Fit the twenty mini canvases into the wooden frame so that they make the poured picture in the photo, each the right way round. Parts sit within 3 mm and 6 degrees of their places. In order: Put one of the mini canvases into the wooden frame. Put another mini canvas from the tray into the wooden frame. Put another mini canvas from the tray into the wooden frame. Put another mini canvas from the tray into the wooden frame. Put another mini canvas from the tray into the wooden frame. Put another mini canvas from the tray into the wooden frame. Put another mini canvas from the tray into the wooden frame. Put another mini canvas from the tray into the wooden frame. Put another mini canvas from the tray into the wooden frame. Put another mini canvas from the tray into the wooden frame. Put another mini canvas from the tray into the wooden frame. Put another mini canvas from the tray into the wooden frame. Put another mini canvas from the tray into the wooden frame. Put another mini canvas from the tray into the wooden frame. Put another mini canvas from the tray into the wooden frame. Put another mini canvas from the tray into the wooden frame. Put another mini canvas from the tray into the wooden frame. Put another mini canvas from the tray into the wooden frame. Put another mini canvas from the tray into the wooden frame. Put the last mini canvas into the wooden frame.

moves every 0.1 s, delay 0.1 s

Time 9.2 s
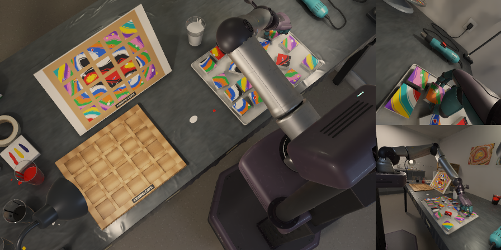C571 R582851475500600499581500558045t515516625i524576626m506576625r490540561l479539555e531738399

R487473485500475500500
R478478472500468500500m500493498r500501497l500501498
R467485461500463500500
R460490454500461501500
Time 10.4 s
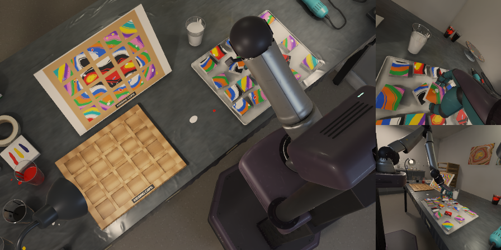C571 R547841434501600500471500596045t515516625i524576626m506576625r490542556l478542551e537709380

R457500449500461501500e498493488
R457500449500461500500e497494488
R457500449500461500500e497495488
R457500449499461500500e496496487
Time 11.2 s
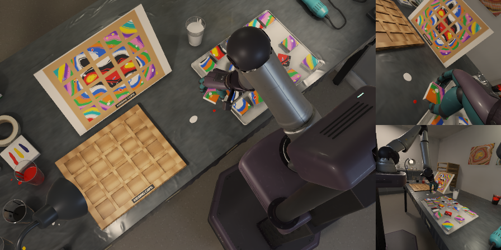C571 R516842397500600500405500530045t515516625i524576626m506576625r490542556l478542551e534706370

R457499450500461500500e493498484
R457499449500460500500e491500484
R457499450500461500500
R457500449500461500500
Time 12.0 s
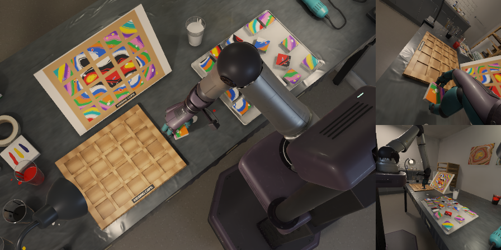C571 R487842363501600500418501443045t515516625i524576626m506576625r490542556l478542551e528707360

R458499449500461501500
R458499449500461501500
R458499449500461500500
R457499449500460500500
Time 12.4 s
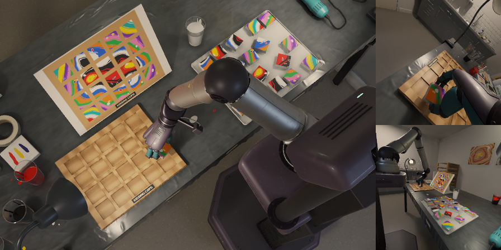C571 R474842348500600500446500416045t515516625i524576626m506576625r490542556l478542551e520712351

R457500449500460500500
R458500449500461500500
R460501450500461500500
R461502453499461501500
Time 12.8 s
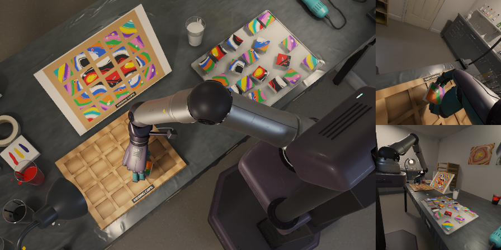C571 R460842331500600501489501401045t515516625i524576626m506576625r490542556l478542551e512722341

R465503458499461501500
R469504463500461500500
R475505468500461500500
R479506474500462500500
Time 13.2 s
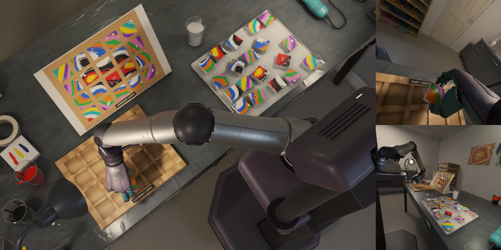C571 R448844316500600500540500408045t515516625i524576626m506576625r490542556l478542551e504737333

R485507481500468501500t500516497m500493499r500501500
R490508487500476501500
R496508493500486501500
R499508497
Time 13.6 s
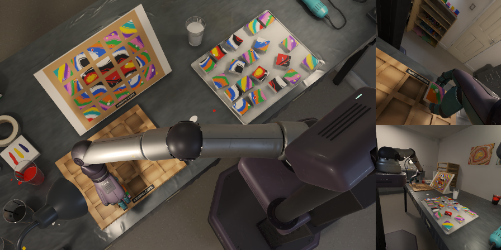C571 R444846312500600500562500421045t515516624i524576626m506577626r490543556l478542551e500750329

R501507499500498500500
R501505499
hold
hold
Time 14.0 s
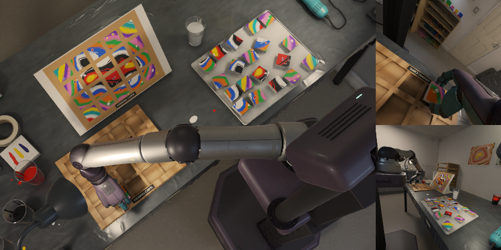C571 R444848312500600500563500423045t515516624i524576626m506577626r490543556l478542551e500753329

hold
R501503500500501500500
R501506501500502500500
R502509501
R502509501500502500500t502515497
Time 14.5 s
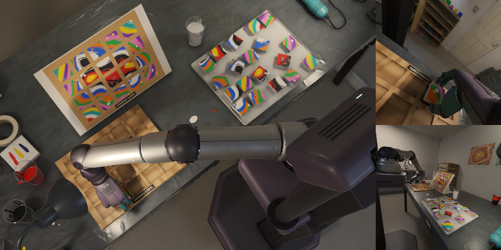C571 R444851312500600500562500422045t515516624i524576626m506577626r490543556l478542551e500754329

R502507500
R501505500
hold
hold
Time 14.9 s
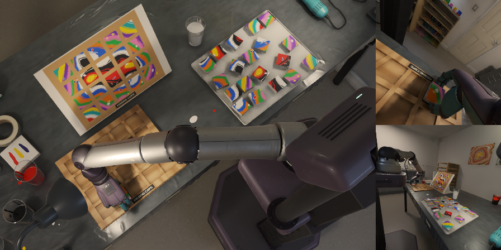C571 R444853312500600500561500421045t515516624i524576626m506576626r490543556l478542551e499755330

hold
R502500499t501512499i500494499m499494499
Rt500504500i500498500m500498500
R501500500t500499500i500501500m500501500
R501500500t500497500i500504500m500504500
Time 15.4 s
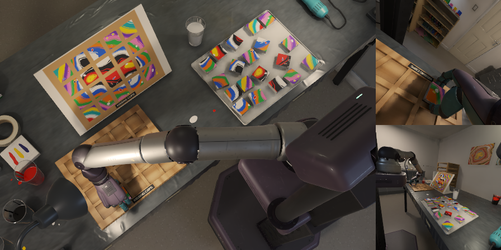C571 R444853312500600500561500421046t515515624i524576626m506576626r490543556l478542551e499755330

Rt500496500i500506500m500506500
Rt500495500i500508500m500508500r500498503l500498504
Rt500497500i500507500m500507500r500497504l500499503
Rt500499500i499505499r500498506l501498506
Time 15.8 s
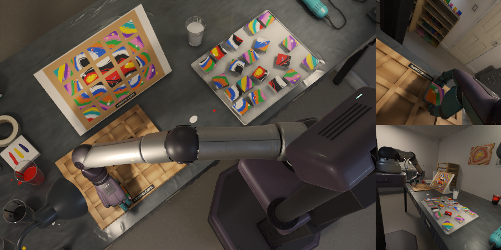C571 R444853312500600500561500421057t515510624i524582626m506582625r490542558l478541552e499756330

Rm500503500l501499503
Ri500500499r500500502l500500502
R501496499i500498500r500500502l500500502
R501490499r500500502
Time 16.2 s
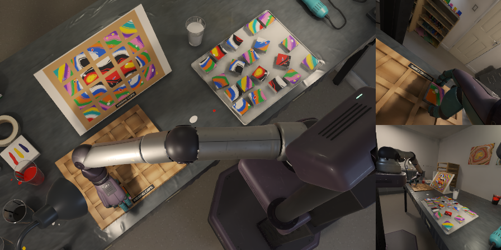C571 R444853312500600500561500421060t515510624i523585625m506585625r490540562l478540556e499755330

R502482501501501500500i500498501m501500500
R504474503501503500500m500498500r500500502l501500502
R510473512500506500500r500500502
R519477525500509501500m500498500e509460514
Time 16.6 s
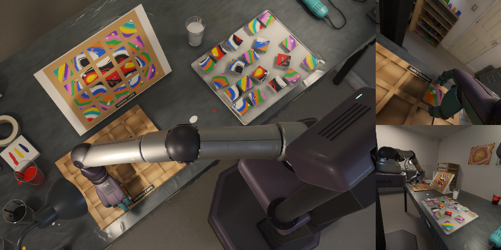C571 R445846313500600500559500419059t515510624i523583626m506584625r490540565l479539559e501748330

R528485540500511500500m500499500
R535491550500512500500
R538495554500512500500
R540497557500513500500
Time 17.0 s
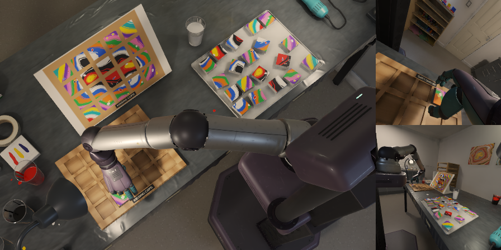C571 R453842326500600500549500413058t515510624i523583626m506584625r490541566l479539559e505735337

R540498558500513500500
R541498558500513500500
R540499557500512500500
R540499557500512499500
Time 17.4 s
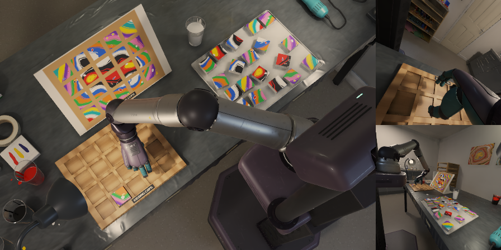C571 R466842345499600500536500407058t515510624i523583626m506584625r490541566l479539559e509726347

R540499557500512499500e514488533
R541499557500513499500
R541499558501513500500
R540499558501512500500
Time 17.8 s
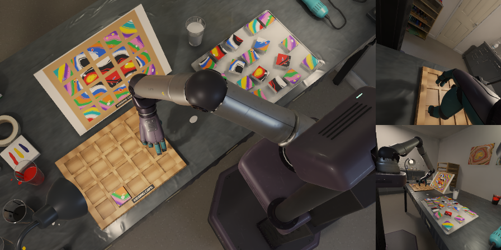C571 R478842365500600500522500402058t515510624i523583626m506584625r490541566l479539559e514723358

R540499557500512500500
R540499557500512500500
R540500557500513500500
R540499558500513500500
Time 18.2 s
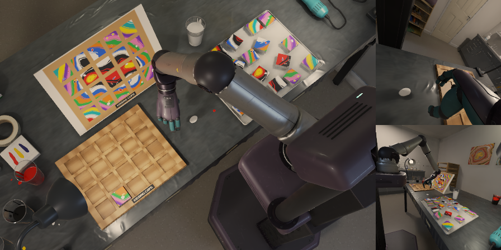C571 R491842384500600500508500400058t515510624i523583626m506584625r490541566l479539559e518722369

R540499557500513500500
R540499557500512500500
R540500557501512500500
R541500557501512500500
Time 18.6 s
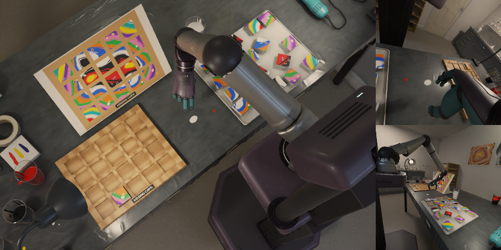C571 R503842404500600500493500400058t515510624i523583626m506584625r490541566l479539559e523724380

R541500557500512500500e521512537
R540499558500513500500e523514538
R540500558500513500500e524516537
R540500557500513500500e525518536
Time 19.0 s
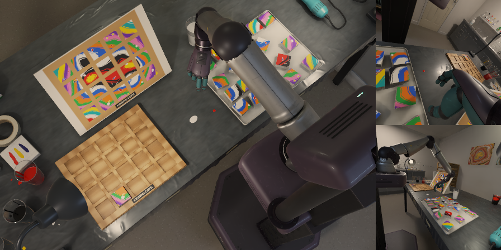C571 R518842426500600500477500403058t515510624i523583626m506584625r490541566l479539559e531728393

R541500557500512500500
R540500557501512500500
R539502555501512500500
R536503551501512500500
